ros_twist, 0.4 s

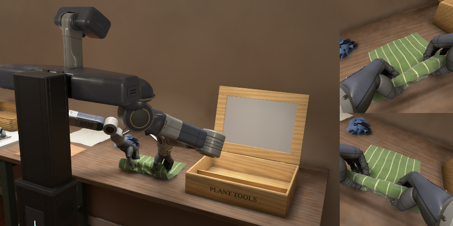R 491 -59 849, -20 37 -91, 98 0 -21, 15, tips 15 27 124, 21 55 125, 3 59 125, -12 65 121, -28 54 109. L 493 54 851, -20 -37 -91, -98 -1 22, 18, tips 16 -23 124, 22 -55 127, 4 -57 125, -12 -60 122, -27 -60 109. Base. Camera -863 -817 1538, 86 44 -25, 46 -89 2

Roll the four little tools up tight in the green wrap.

right_twist: {linear: {x: 0.013, y: 0.000, z: 0.005}, angular: {x: 0.00, y: 0.47, z: 0.00}}
right_gripper: {position: 0.001}
right_thumb: {thumb_x: -0.002, thumb_y: -0.011, thumb_z: 0.003}
right_index: {index_x: 0.001, index_y: 0.005, index_z: 0.004}
right_middle: {middle_x: 0.000, middle_y: 0.000, middle_z: 0.000}
right_ring: {ring_x: 0.000, ring_y: -0.003, ring_z: 0.000}
right_little: {little_x: 0.000, little_y: -0.003, little_z: 0.000}
left_twist: {linear: {x: 0.014, y: 0.000, z: 0.006}, angular: {x: 0.00, y: 0.45, z: -0.01}}
left_gripper: {position: 0.003}
left_thumb: {thumb_x: 0.001, thumb_y: -0.008, thumb_z: -0.002}
left_index: {index_x: -0.002, index_y: 0.006, index_z: -0.001}
left_middle: {middle_x: 0.000, middle_y: 0.003, middle_z: 0.000}
left_ring: {ring_x: 0.000, ring_y: 0.000, ring_z: 0.000}
left_little: {little_x: 0.000, little_y: 0.000, little_z: 0.000}
cmd_vel: {linear: {x: 0.000, y: 0.000}, angular: {z: 0.000}}
